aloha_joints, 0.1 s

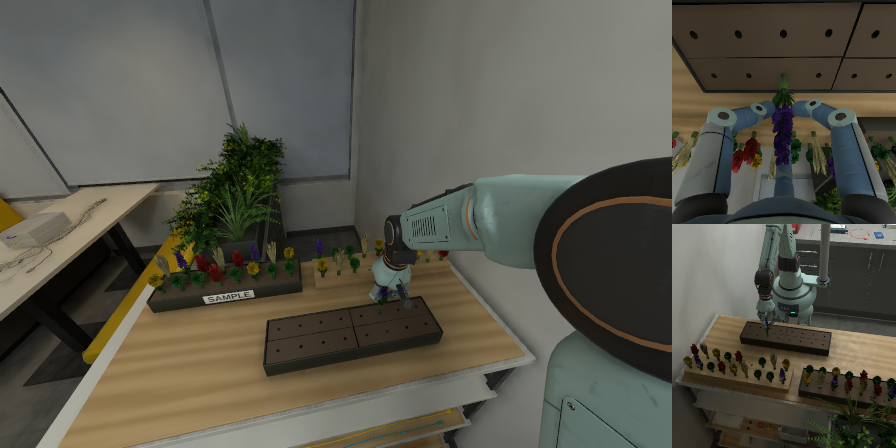R joints 3 7 114 1 38 -63, 456 -21 156, 23 0 -97, 50 86 11, 24, tips 0 -20 146, 17 10 146, -17 10 146. Torso joints 270. Base. Camera 60 193 660, 83 -16 -54, -19 -98 0
[0.051, 0.118, 1.983, 0.024, 0.667, -1.101, 0.17, 0.000, -0.020, 0.146, 0.017, 0.010, 0.146, -0.017, 0.010, 0.146, 0.270, 0.000, 0.000, 0.000]

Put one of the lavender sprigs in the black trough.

[0.051, 0.140, 1.999, 0.025, 0.632, -1.101, 0.06, 0.000, -0.009, 0.141, 0.003, 0.001, 0.138, -0.002, 0.002, 0.138, 0.270, 0.000, 0.000, 0.000]
